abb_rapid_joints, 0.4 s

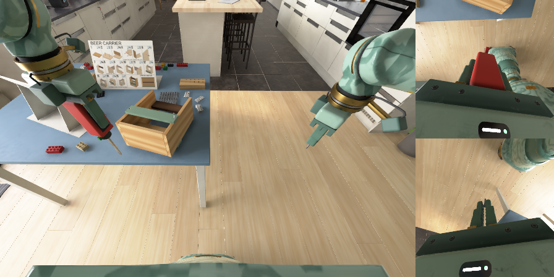R joints 100 64 -88 121 133 -115 -125, 395 -285 312, 0 0 -100, -65 76 0, 6. L joints 120 60 -100 117 144 -115 79, 401 273 377, 1 -2 -100, -26 -96 2, 42. Torso joints 383. Base. Head 0 50. Camera 128 1 635, 64 0 -77, 0 -100 0
T_ROB_R: MoveAbsJ [99.7,64.3,-88.3,121.0,132.9,-115.2,-125.1], vmax, fine, tool0;
T_ROB_R: g_MoveTo 6.0;
T_ROB_L: MoveAbsJ [120.0,60.4,-100.4,116.9,144.1,-114.5,78.6], vmax, fine, tool0;
T_ROB_L: g_MoveTo 41.8;
Set_torso [382.8];
Set_base [0.0,0.0,0.0];
Set_head [-0.1,50.1];

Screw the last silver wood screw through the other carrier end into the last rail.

T_ROB_R: MoveAbsJ [99.7,64.0,-88.4,120.7,132.9,-115.2,-125.0], vmax, fine, tool0;
T_ROB_R: g_MoveTo 0.0;
T_ROB_L: MoveAbsJ [119.9,60.4,-100.4,116.6,144.1,-114.6,78.3], vmax, fine, tool0;
T_ROB_L: g_MoveTo 31.8;
Set_base [6.7,4.8,1.2];
